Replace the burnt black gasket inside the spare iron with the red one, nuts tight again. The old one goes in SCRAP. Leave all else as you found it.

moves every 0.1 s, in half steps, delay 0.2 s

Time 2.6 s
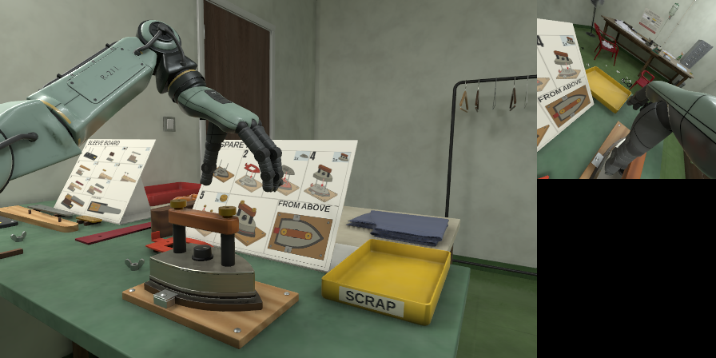C507 R485514400508599513592497462115t519487648i527625649m505626650r484626645e416503335

hold
R500494500
R500482500e500482500
R500466500e500464500
R500454500e500456500
R498450499e501456503
R500452500e501458503
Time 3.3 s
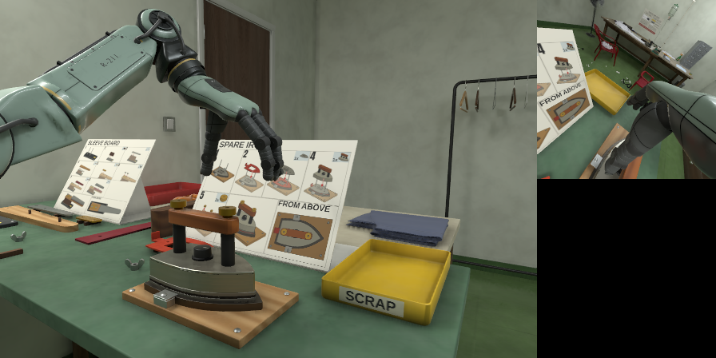C507 R485507401508599513592497462115t519487648i527625649m505626650r484626645e417496335

R500462500e500460500
R500478500e496466494
hold
hold
hold
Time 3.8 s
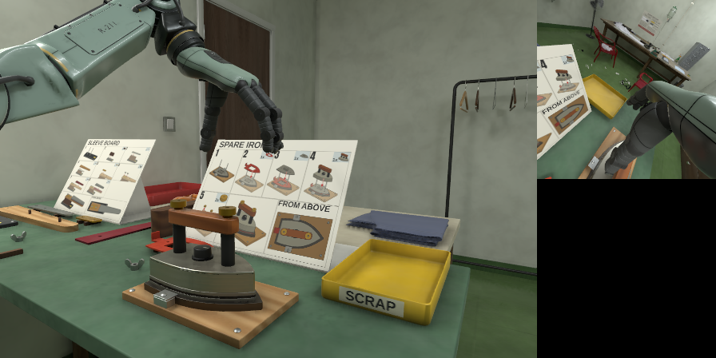C507 R485499400508599513592497462115t519487648i527625649m505626650r484626645e416487335

hold
hold
B497500500
B487500500
B474500500
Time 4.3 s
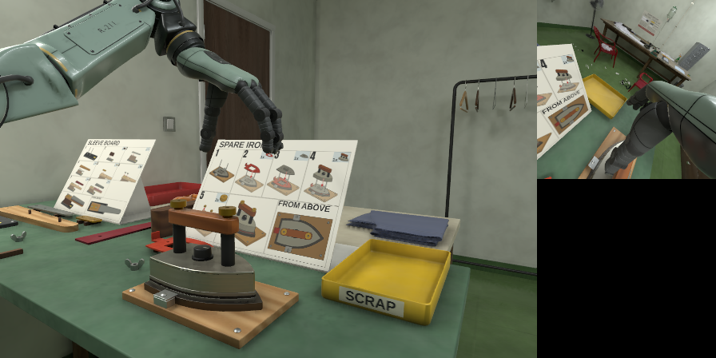C507 R485499400508599513592497462115t519487648i527625649m505626650r484626645e416487335

B462500500
B455500500
B454500501
B459500501
B468500500
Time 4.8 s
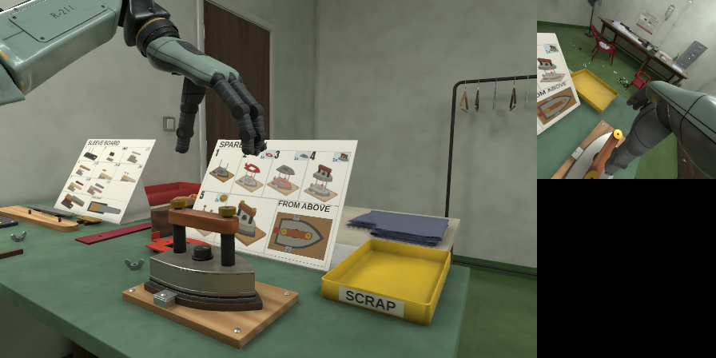C507 R476499381508599513592497462115t519487648i527625649m505626650r484626645e407487316

B482500500
hold
hold
hold
hold
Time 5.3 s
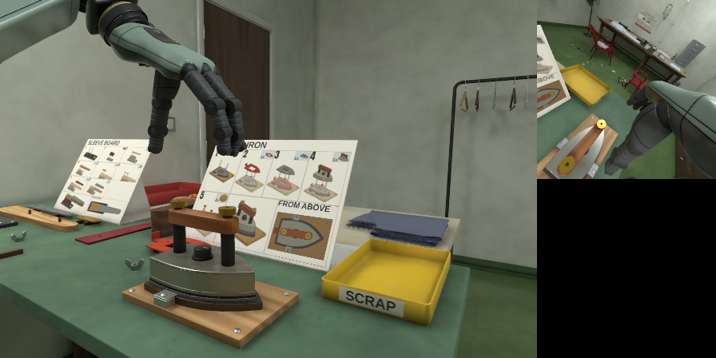C507 R472499374508599513592497462115t519487648i527625649m505626650r484626645e403487308

hold
hold
Rr500499500
Ri501500500m501500500r500479501
Ri503500500m502500500r500444487
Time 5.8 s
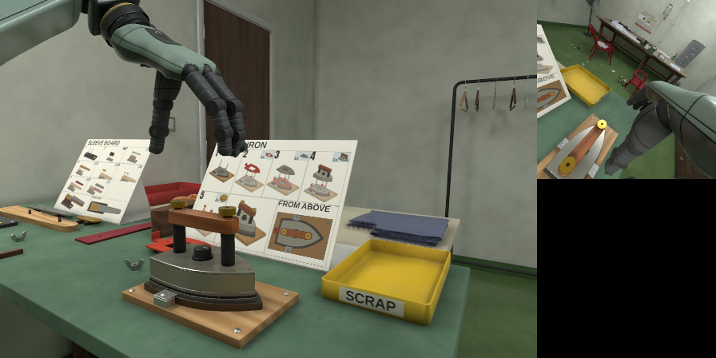C507 R472499373508599513592497462115t519487648i527625649m505626650r484626645e403487308

Rm503500500r502427452
Rr503450440
Rr502480454
hold
Rr500499492
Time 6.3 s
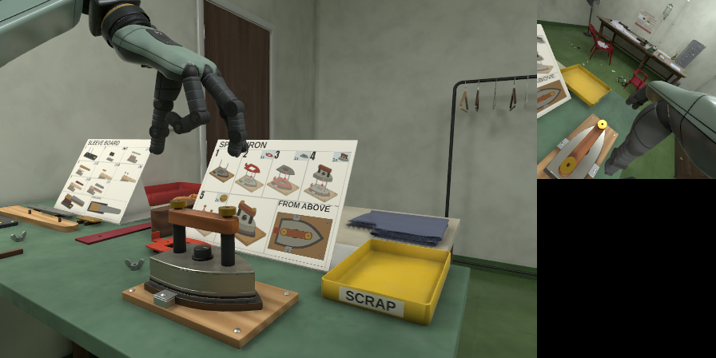C507 R472499373508599513592497462115t519487647i530625649m508626650r486549588e403487308

Rt500501500i500496501m500499500
R500500500501494498500t500505501i500493501m500495500
R500500500500488496500t500508501i500490501m500492500
R501500498499480493500t500510501i501490500m500490500
R501498498500474491500t500510500i501490499m500489500
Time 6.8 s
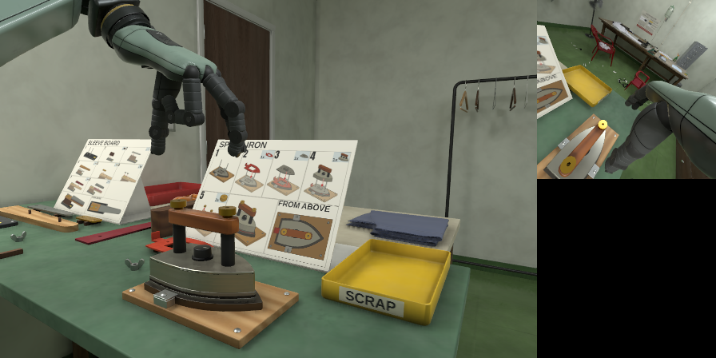C507 R472499374509599513594496466108t520492648i530617650m508621650r486548580e403488306

R499500497500470491500t500510500i500490500m500489500
R499500497500468491500t500510500i500490500m500489500
R501500498501466489500t500511500i500490500m500489500
R502500496502468486500t500511500i500489500m500489500
R500502496502468486500t500511500i500489500m500489500
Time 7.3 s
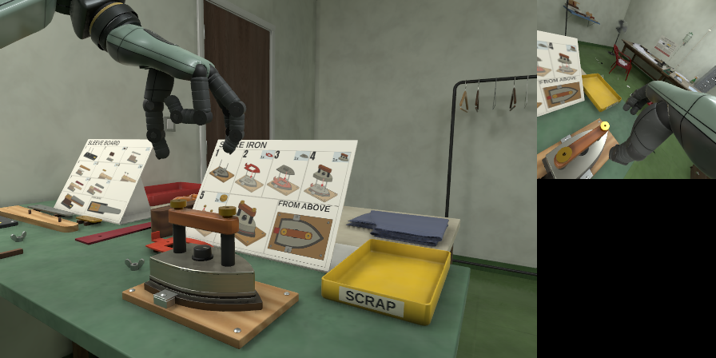C507 R472499373514598515599487495075t520508649i531601650m508604650r486548580e398490297

R499502497504468486500t500510500i500495500m500489500
R501500498505470485500t500508500i500496500m500495500
R499500497502470486500t500502500i500498500m500496500
R499500497499468488500t500502500
R501500498498466490500t500506499i500496499m500495499r500501498
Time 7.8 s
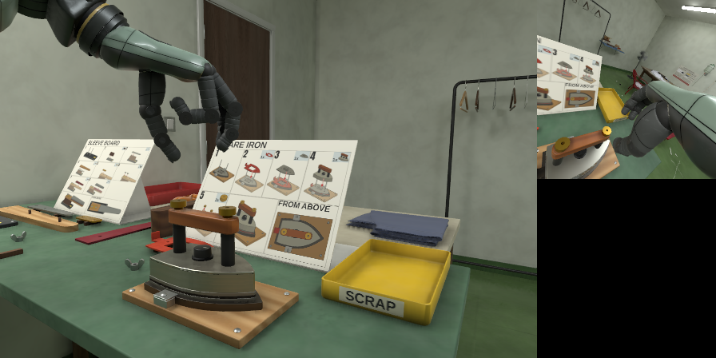C507 R473499373521595522593474524050t520522649i531590650m508591650r486548580e392492284

R503500499495468491500t499500500i500499500m500499500r500501500
R503500499493468492500t499500500m500501500
R503500499492468494500t500498500
R503500499491468496500i500501500
R503500499488468497500
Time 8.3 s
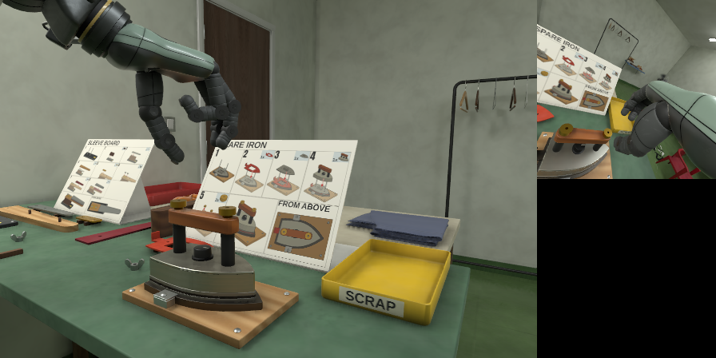C507 R473499373521595523578469554047t519523649i531589650m508589650r486549580e390492281

R503500499488468497500
R502500501490468498500
R502500501489470499500
R503500499491480500500
R503500499496488500500
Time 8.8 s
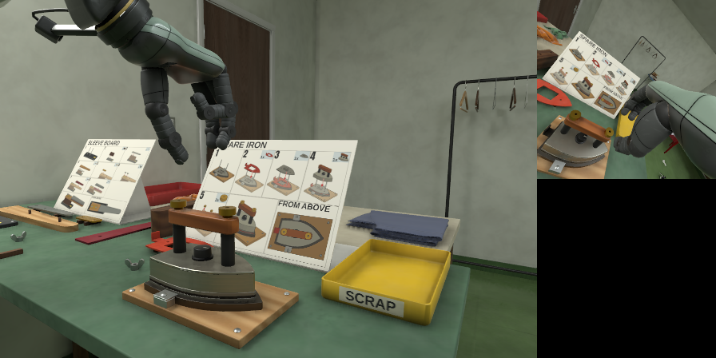C507 R474499373517597519557475578047t519523648i531589650m508589650r486549580e394492284

R500500500497492501500
R500498500497494501500
hold
R500500500500498500500
hold
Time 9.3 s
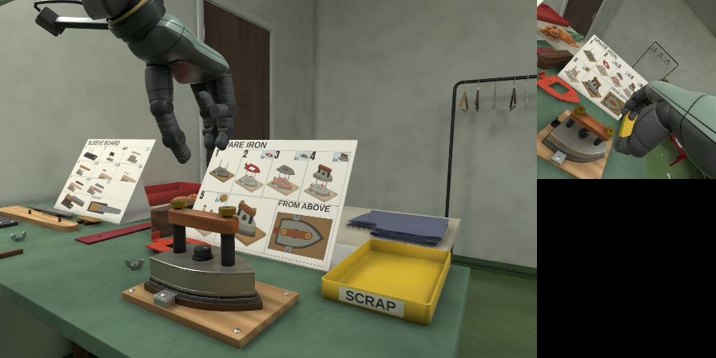C507 R474499372516597517550477583047t519523648i531589650m508589650r486549580e396492286

hold
R501506503499506502500t500502500i500499500m500499500
R505510504498514504500t500508499i500496499m500497499r500500498
R509514509498522505500t500503500i500499500m500499500r500500499
R511518514498526505500t500499500r500499500
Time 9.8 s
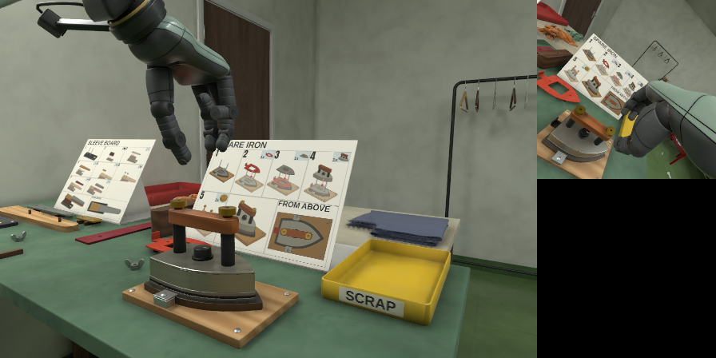C507 R474500373515598516554478581044t520525648i531588650m508588649r486549580e396492286

R511522514497530507500
R511522514497532507500
R513522515497532507500
R514524513497532507500
R514524513497532507500
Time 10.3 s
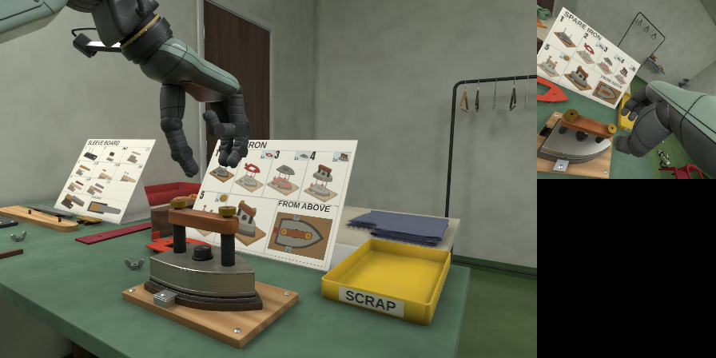C507 R478506376511599509577486562045t519524648i531588650m508588650r486548580e399491291

R512524512496532509500
R512524512496532509500
R512524512497532507500
R510524511495532506500
R509524509495530506500
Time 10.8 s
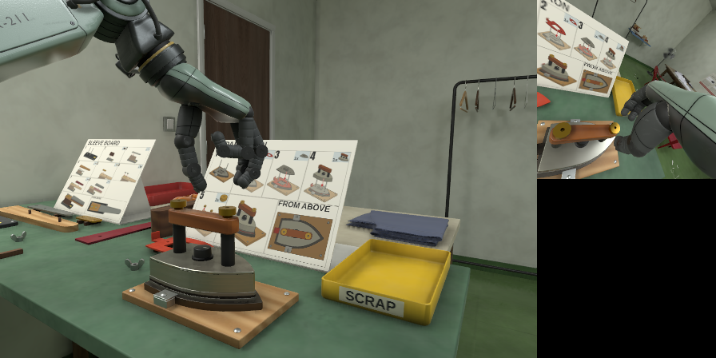C507 R481513379505600503593494535045t519524648i531588650m508588650r486548580e403489299

R506522507498524505500
R503520503498518504500
R502524501498510504500
R500528500
R500518500
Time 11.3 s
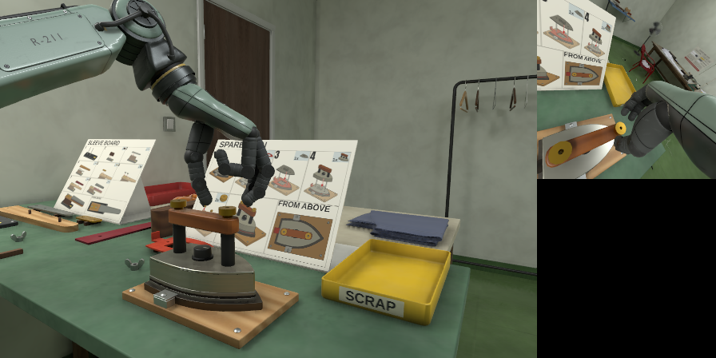C507 R482520381500600500599500515045t519524648i531588650m508588650r486548580e406488304

R498508499
hold
R500500500
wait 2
R500502500t500501500i500498500m500499500
R501502498t500504500i500495500m500495500
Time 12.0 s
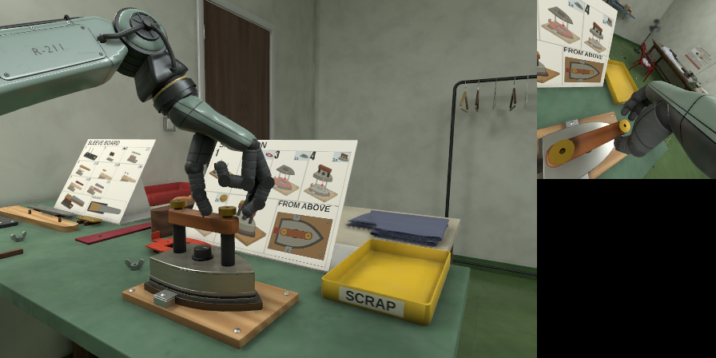C507 R482523381500600500599500516045t519524648i531588650m508588650r486548580e406488304

Ri500495500
Ri500495500m500495500
Rt500503500i500495500m500495500
Ri500495500m500495500
Rt500503500i500495500m500495500
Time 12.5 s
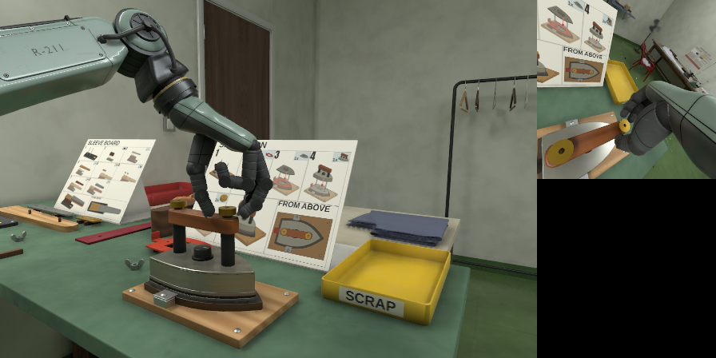C507 R482523381500600500599500516034t520528648i531581650m508582650r486548580e406488303

Rt500503500i500495500m500495500
Rt500503500i500495500m500495500
Rt500503500i500495500m500495500
Rt500504500i500499500m500495500
Rm500501500
Rt500504499i499496499m500498499
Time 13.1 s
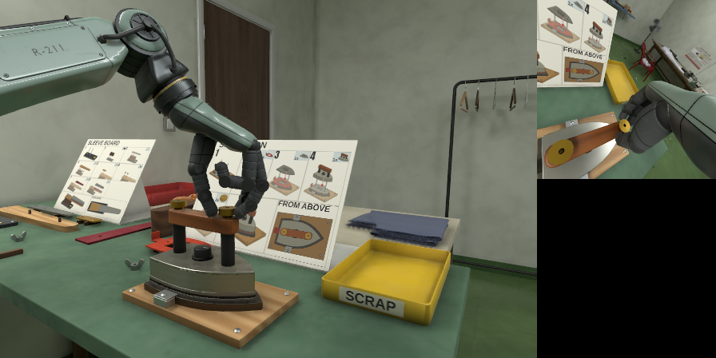C507 R483523381500600500599500516022t520533649i531574650m508573650r486548580e406488304

Rt501515496i498490497m499492496r500501497
Rt502524492i498485495m499486494r501500496
Rt503527491i498484494m499486493
Rt503527491i498484494m500486494r500500497
Rr500500497
Rr500500497
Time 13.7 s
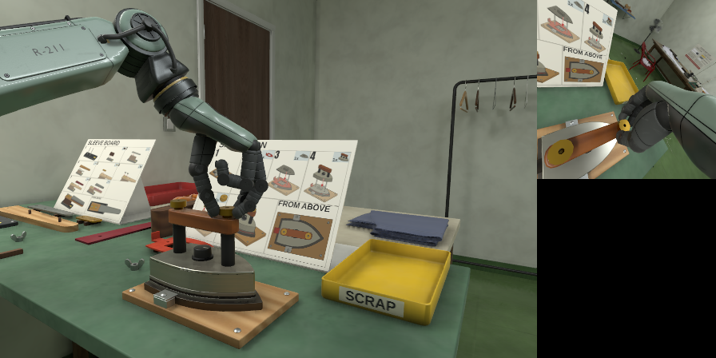C507 R482523381500600500599500516018t520535648i532572650m508572649r487548576e406488304

Rr500501497
R497500501501496498500i496485495r500501497
R497500501501472498500
R498500499500446500500r500501497
R500500500500436500500
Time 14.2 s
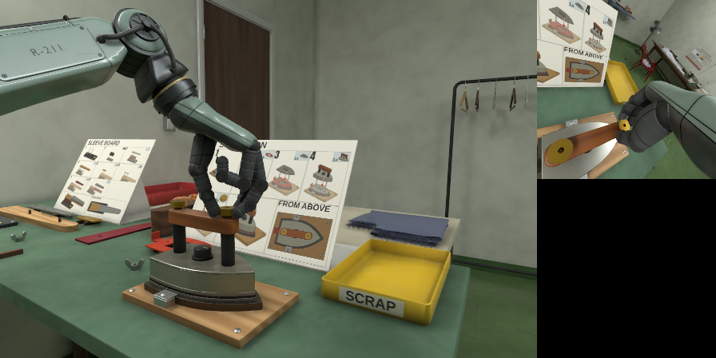C507 R482523380500600500597500524018t521536648i531573650m509572649r487549571e405488302

R497500501500436500500t500526491i498482494r500501498
R497500503502436501500i498481493m499491496r500501498
R497500503502434501500
R497498503500434500500
R497500503500434500500t494524491m500494497r500501500
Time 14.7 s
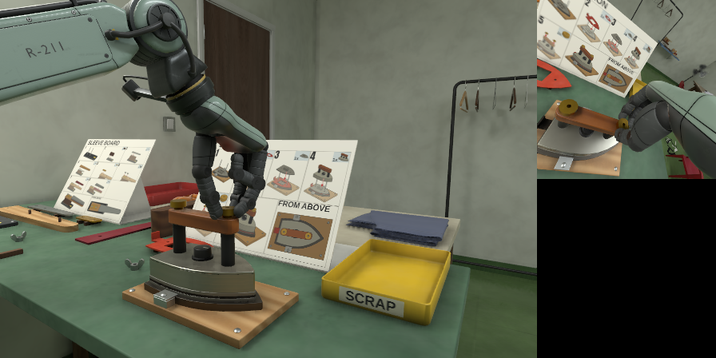C507 R483523380500600500566500575014t526538648i532574651m508567648r487551567e407489297

R494500504502434501500
R494498504501444503500
R495498502499468502500t491524491
hold
hold
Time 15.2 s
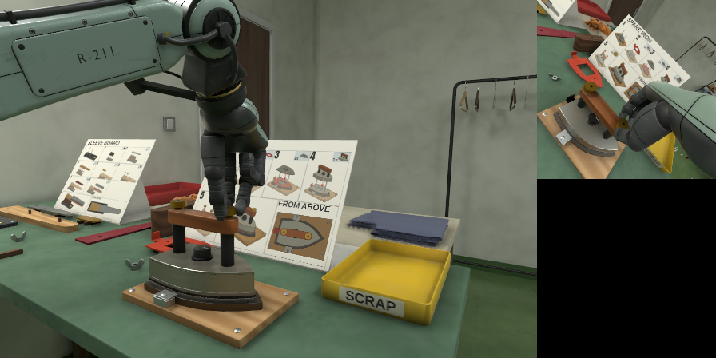C507 R483523381501600500522500597015t524537648i531576651m508567648r487552567e414487299

hold
R498498499500500500500
hold
hold
hold
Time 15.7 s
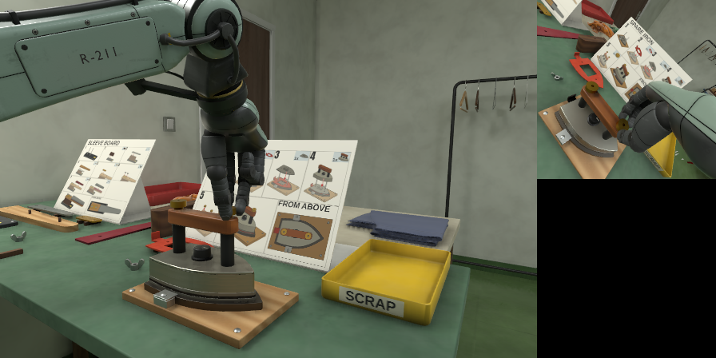C507 R483523381501600501523499597016t518537648i531575651m508570649r487552567e414487299

R500500500500500500500t502524491i496479492
hold
hold
hold
R498500499498470504500t502520494i498484494m500493497
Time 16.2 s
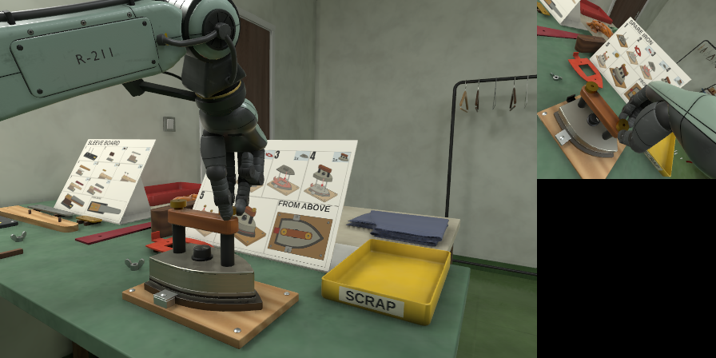C507 R483523381502600501523499597016t517537647i530574651m508570649r487552567e414487299

R496500498497444503500t501508498i499494498m500497499
R494500499497438503500t499500500i501499500m500501500
R488500497499434502500t499498500i501499500
R488500497499430502500m500503501
R489500495497442503500t500499500i501495499m500502501
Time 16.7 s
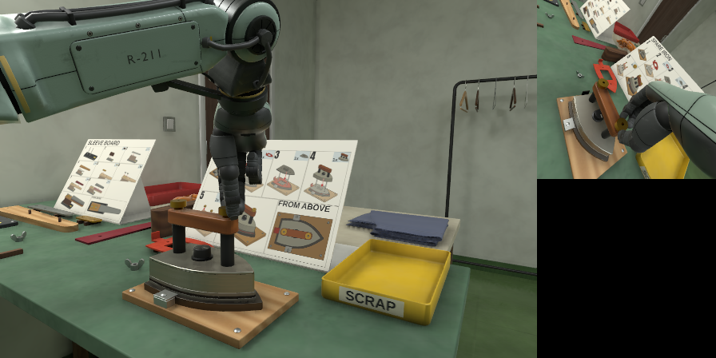C507 R484523381501600501479499598021t517536648i529582652m508569649r487552567e424483304

R488502492497466503500t500498500i501494498m500503500
R485502489498512504500t501494500i502498497m500509500r500499503
R484502486498556505500t502490501i503501497m500513501r500497507
R487500490498574504500t502489501i503504497m500514501r500497508
R491498496499574502500t502493501i504503498r500498508
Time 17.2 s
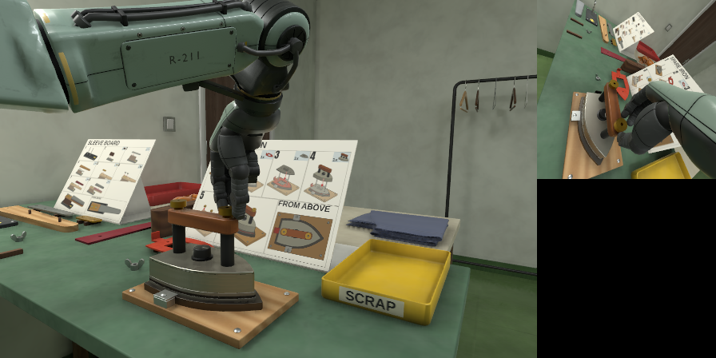C507 R483523381500600500475500597033t517530648i529586650m508579649r487550571e426482305

R498500499500572500500t501498501i502502499
R501502503500568500500t501501500i500501501r500500503
R501502503501566498500r500500502
R498500499499564497500i499499501
R505496504501550498500
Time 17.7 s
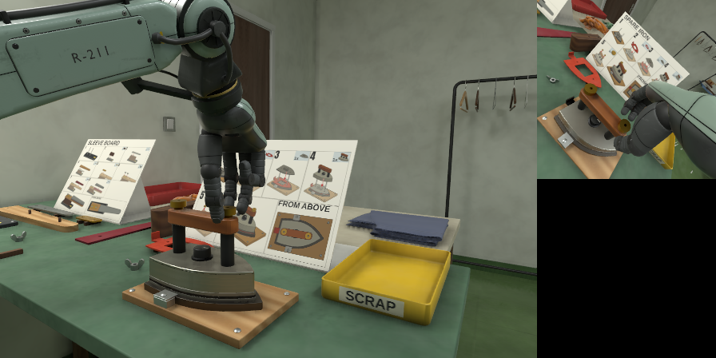C507 R483523381499600500542500591045t519524649i531589649m508588650r487548579e411488298

R522492519504526495500
R525494522504508495500
R514498513
hold
Rt500508500
